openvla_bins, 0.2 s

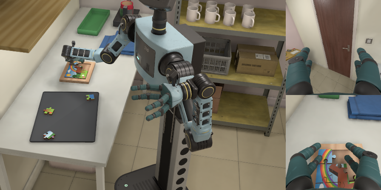R -430 -236 2463, 7 9 99, 100 6 -8, 60, tips 19 -38 131, 19 38 131, -19 38 131, -19 -38 131. L -3 24 1215, -93 24 -27, -35 -48 80, 112, tips 19 66 131, 19 -66 131, -19 -66 131, -19 66 131. Base. Camera 1381, 4 -80 -60

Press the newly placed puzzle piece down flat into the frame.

130 131 130 128 129 127 137 128 128 128 128 128 128 128 128 128 128 128 128 128 128 128 128 128 128 255 128 128 128 128 128 128 128 128 128 128 128 128 128 128 128
